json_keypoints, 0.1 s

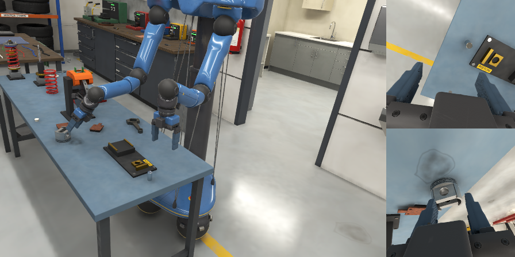R 636 -264 92, 29 -48 -83, 92 36 12, 49. L 593 293 203, 0 0 -100, 0 -100 0, 94. Base. Camera 1404 938 753, -76 -49 -42, -57 81 10
{"right": {"points": [601.1, -206.9, 191.8, 604.2, -276.6, 88.1, 668.3, -251.5, 96.3]}, "left": {"points": [592.6, 292.9, 322.6, 592.5, 235.9, 202.7, 592.5, 349.9, 202.6]}, "base": [0.0, 0.0, 0.000]}

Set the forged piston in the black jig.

{"right": {"points": [610.1, -233.5, 181.4, 591.8, -329.2, 92.5, 693.1, -288.3, 94.8]}, "left": {"points": [592.6, 292.9, 322.6, 592.6, 235.9, 202.6, 592.6, 349.9, 202.6]}, "base": [0.0, 0.1, 0.000]}
